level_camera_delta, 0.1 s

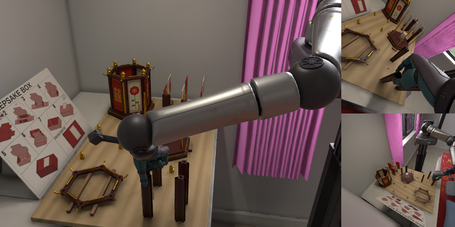R -64 543 649, 0 100 0, 17 0 99, 7, tips 15 31 124, 15 62 126, 6 43 74, -10 40 66, -21 39 60. Base. Camera 696, 0 48 88, 100 0 0

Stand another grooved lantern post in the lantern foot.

R500501500500500500494t500504500i501494500m500500500r500500499l500500500 B500500500
